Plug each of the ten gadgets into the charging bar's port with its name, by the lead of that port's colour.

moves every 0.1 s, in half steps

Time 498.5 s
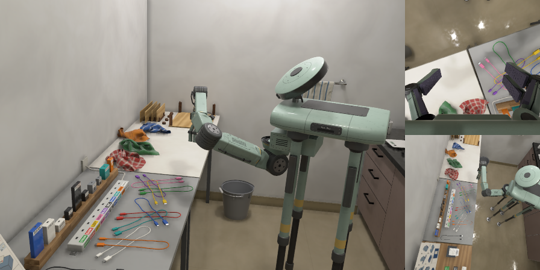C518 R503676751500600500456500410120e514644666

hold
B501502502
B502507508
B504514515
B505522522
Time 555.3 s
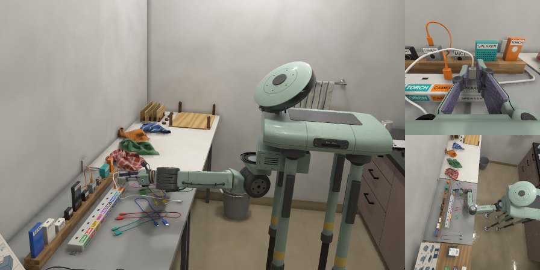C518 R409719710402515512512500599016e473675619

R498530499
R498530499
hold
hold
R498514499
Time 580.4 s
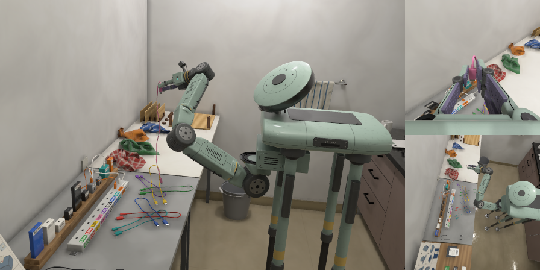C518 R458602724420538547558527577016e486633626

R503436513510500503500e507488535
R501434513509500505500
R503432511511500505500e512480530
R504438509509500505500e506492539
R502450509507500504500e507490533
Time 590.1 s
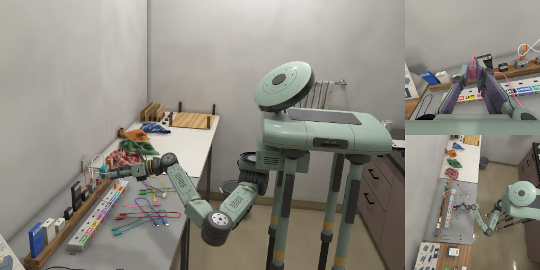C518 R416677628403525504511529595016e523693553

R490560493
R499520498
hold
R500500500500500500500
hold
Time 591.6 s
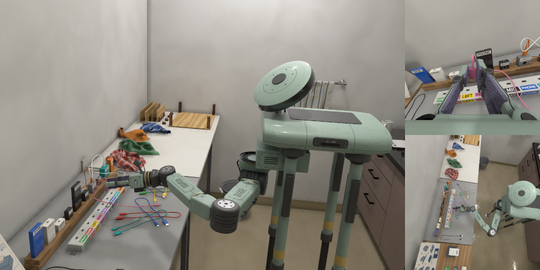C518 R414687626402521506512526596016e528673550

Re504426509
hold
hold
hold
hold
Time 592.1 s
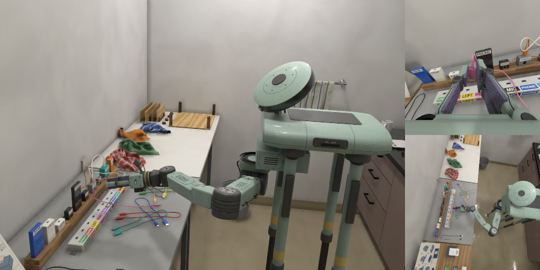C518 R414687626402521506512526596016e528664551

R495544495507502504500
R490588491517502507500
R488604492526502505500
R488590497529502502500
R473570501527500499500
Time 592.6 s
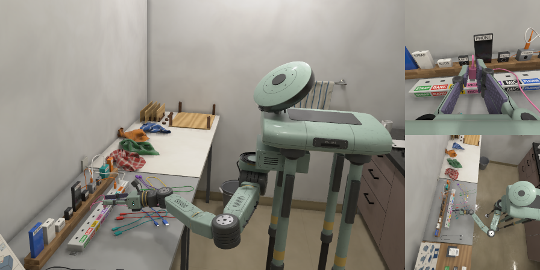C518 R411708625402516511512508599016e530690549

R451552505521500498500
R440530508
R444512507
R465502505500500500500
hold
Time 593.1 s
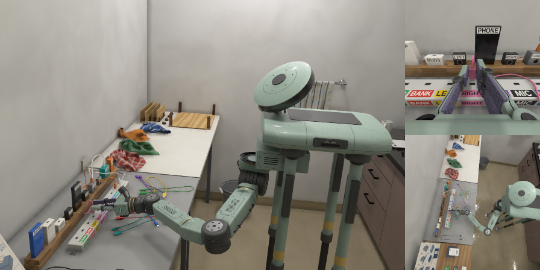C518 R399714627402516512513500599016e522699554

hold
hold
R498504499
R498512499
R500514500
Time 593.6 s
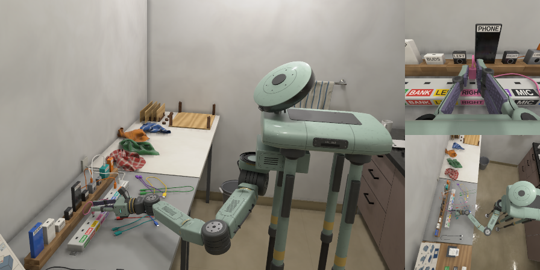C518 R399715627402516512513501599016e522700555

R500512500
R500510500
R500512500
R500516500
R500524500
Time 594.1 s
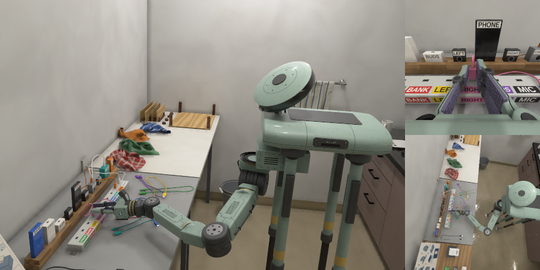C518 R399718627402515512513501599016e523702555

R500530500
R500534500
R498534499
hold
hold
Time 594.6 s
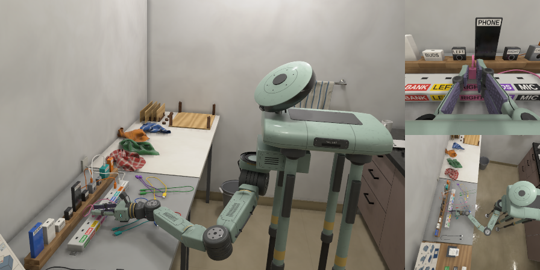C518 R399719627402513512513501599016e524706556

R498512499
R498500499500500492514
R500496500
hold
hold
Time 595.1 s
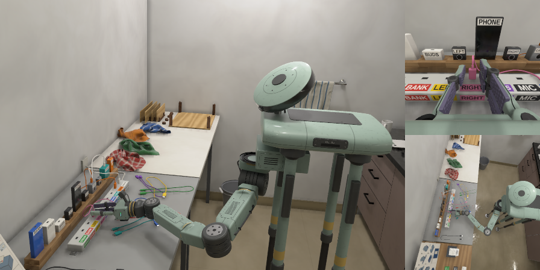C518 R399719626402516513513500599030e523703555

hold
hold
R532492499500500500495
R563480497499498496500
R570460503498494485500
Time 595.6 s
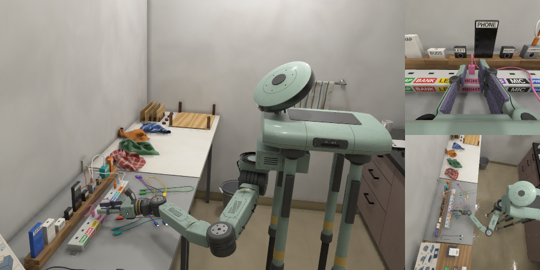C518 R408716626402519511511500599025e527700553

R564446516497492472500
R551442525497490466500
R541442530498488464500
R534450535498488462500
R533460536498488462500
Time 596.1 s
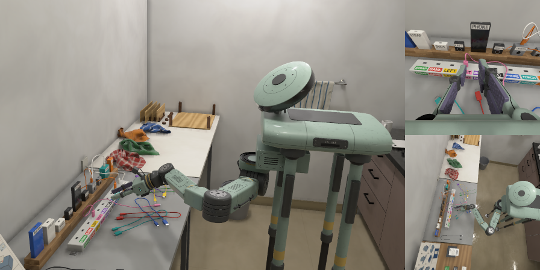C518 R419703632411545503503500600025e521669554

R535468537498488462500
R535478537500488463500
R535486537502488463500
R535492537502488463500
R537498539504488464500
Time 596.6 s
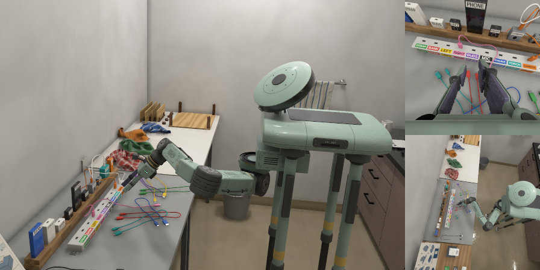C518 R429697642431572494492500600025e511652565

R537504539504488464500
R537508538504488464500
R539510538506488464500
R539514538506488464500
R535514537506488464500
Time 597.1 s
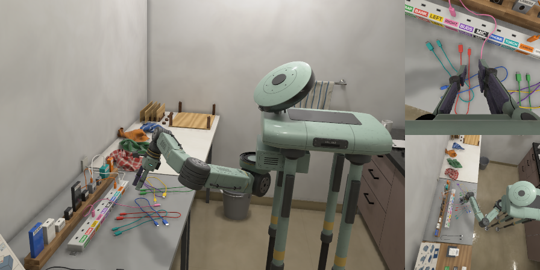C518 R440699654463592492480500598025e501649575

R535514537508486465500
R537516538510486465500e473506530
R536518535510486465500e474512526
R534518535509488467500
R533520532511488468500
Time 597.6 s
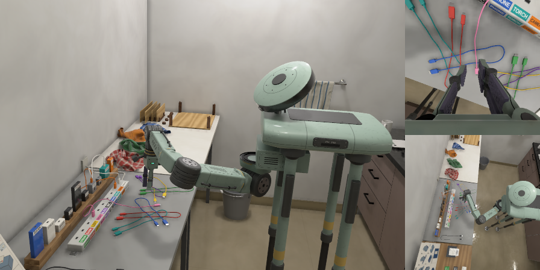C518 R450704664495600498468500595025e492652583

R531520530511486468500
R525518524511488474500
R518516518510492480500
R510510509506496487500
hold
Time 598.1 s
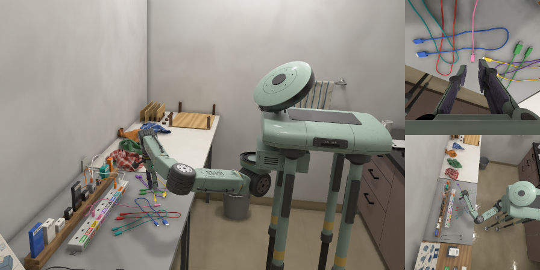C518 R454708668513599506460500592025e488660586

hold
hold
R498530501500510500505e498508501
R497560503500518500500e494526500
R496578505500522500500e489540503
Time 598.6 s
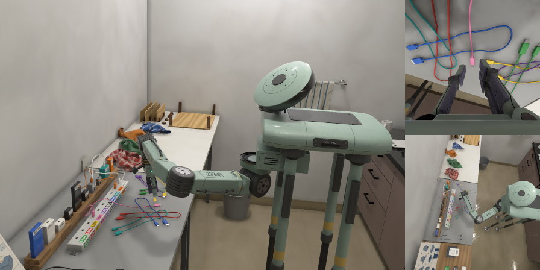C518 R454716669514599505468500595030e488662586

R497578503499522502500e488542505
R501566502499514502500e494534500
R503548503e496524501
R502522501500502500500e501508496
Re500502500
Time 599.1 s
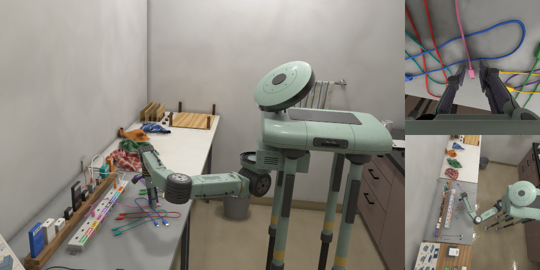C518 R454728669514599503477500597030e486670586

hold
R502506501500500500470
hold
hold
hold
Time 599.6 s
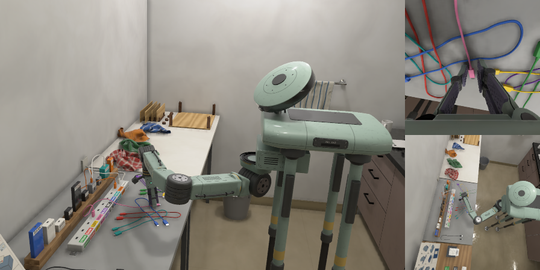C518 R454728670513599504478499597016e486670586

hold
hold
R501504496499498498500
hold
hold
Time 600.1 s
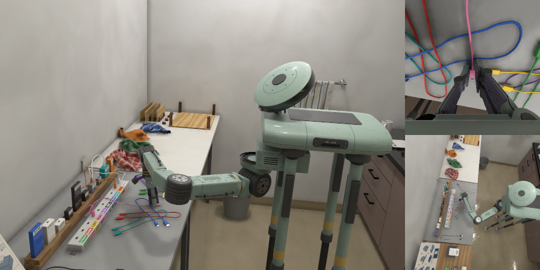C518 R454728670513599504477499597011e486670586

hold
hold
hold
R501472496498500501500
R499436496498502506500
R490410497502504515500e514448494
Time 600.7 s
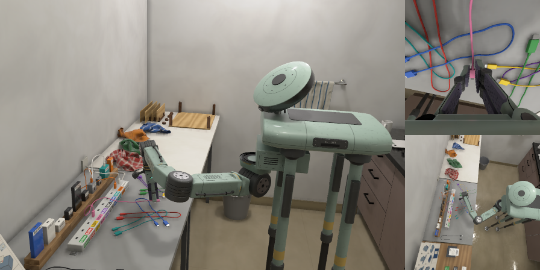C518 R454720669510599504478498598011e487667586

R480402496504504522500e520444487
R471404494508504529500e524454482
R466414495510506532500e527462477
R462418494511504534500
R460422493513504535500
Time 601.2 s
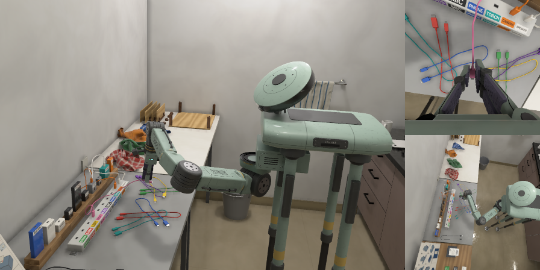C518 R445695668481597512485485598011e493655581

R460424493513502535500e528484473
R460424493513500535500e528484475
R460420493515500535500e528488473
R458422492515500535500
R454428493513498535500
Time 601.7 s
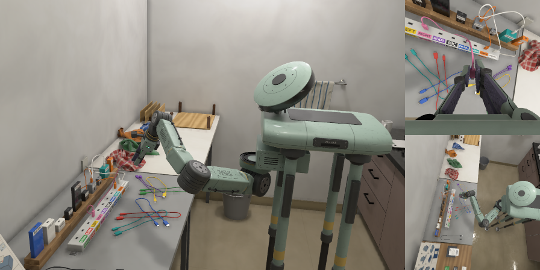C518 R434674666451584524493469595011e500652574

R448436494511498534500
R438448493509496536500e509502490
R426460489506494537500e506502493
R418472489502494538500e499508498
R413486490500494537500e491516502
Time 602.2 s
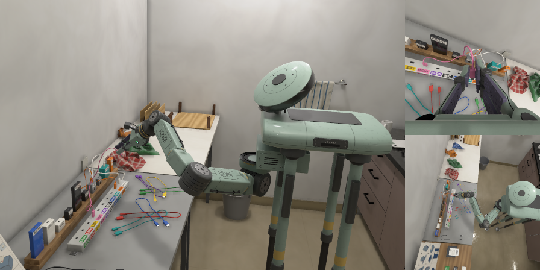C518 R415662663426562525501463593011e502653572

R407496490498494537500e486522504
R405506490494494536500e481526509
R405518490492496537500
R411532491490496537500
R419552494486496535500
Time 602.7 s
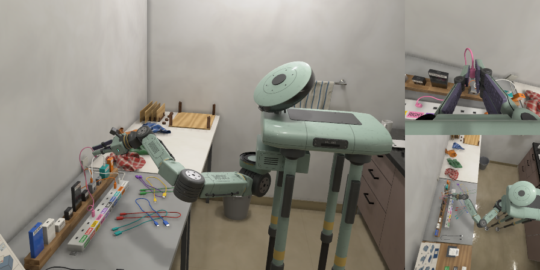C518 R390666661409536518508471595011e496661575

R431572495481498532500
R454590500476500525500
R475602501476500518500
R487608503475502514500
R491602504478502510500
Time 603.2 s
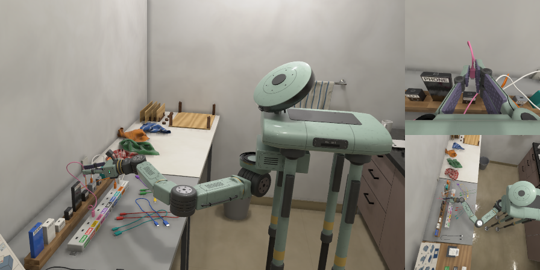C518 R381691660403521513512494599011e491677577

R495588503483500508500
R498566501491500504500
R500536500
hold
hold
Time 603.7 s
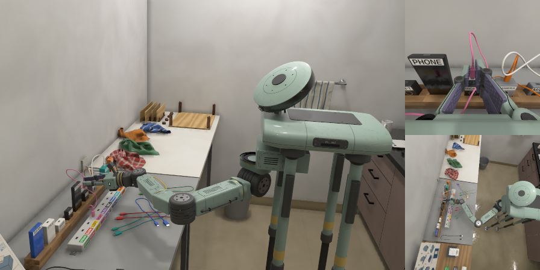C518 R380703661403519512512500599011e491686579

hold
R500506500
R500514500
R498516499
R498514499
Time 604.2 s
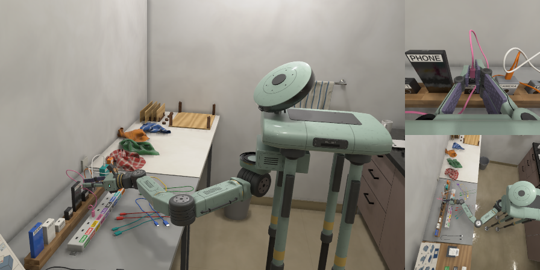C518 R380705661403519512512500599011e491688579

R500512500
R500512500
R500516500
R500522500
hold
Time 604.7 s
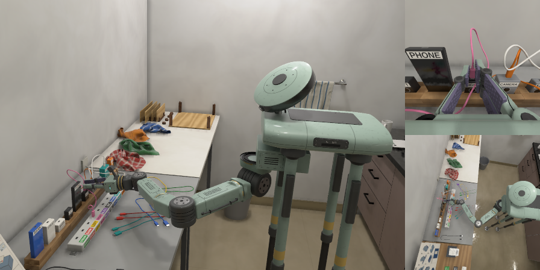C518 R381706661402517512512500599011e491690579

hold
hold
R498524501
R498532501
R498538501
R496536501
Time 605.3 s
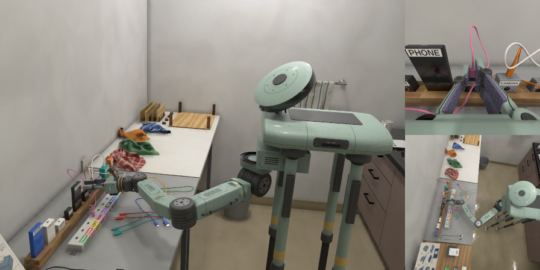C518 R381707661402516512512500599011e491691579

hold
R496536501
hold
hold
R496546501
R496556501
